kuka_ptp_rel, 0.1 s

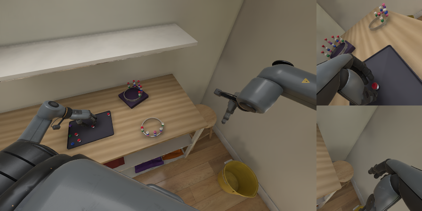R joints 70 70 -65 118 -125 81 -98, 520 -144 1073, 0 0 -100, 96 -28 0, 96, tips 17 -13 122, 29 106 123, 6 107 125, -18 107 121. L joints -19 46 24 62 -89 74 83, 326 570 828, -2 0 -100, -75 66 1, 22, tips 16 -28 123, 25 -66 124, 6 -66 124, -13 -41 66. Torso joints 752. Camera 121 28 1501, 58 23 -78, 36 -93 0

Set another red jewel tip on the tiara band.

L: PTP_REL {A1 0.32, A2 -0.26, A3 -0.32, A4 -0.51, A5 -0.12, A6 -0.31, A7 -0.37}
L: GRIP(22.2)
